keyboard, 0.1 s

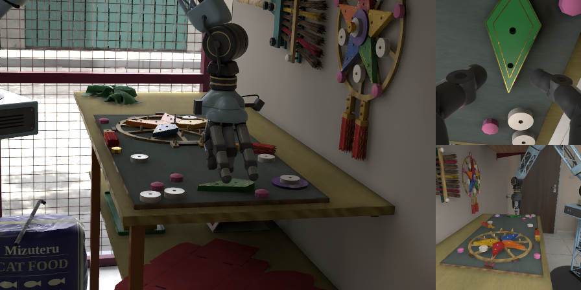R 26 449 1578, 0 100 1, 36 1 -93, 48, tips 0 -36 176, 30 125 157, 0 35 178, -30 122 159. Base. Camera 517, 1 25 97, 100 -5 0

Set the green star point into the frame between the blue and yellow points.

> x1
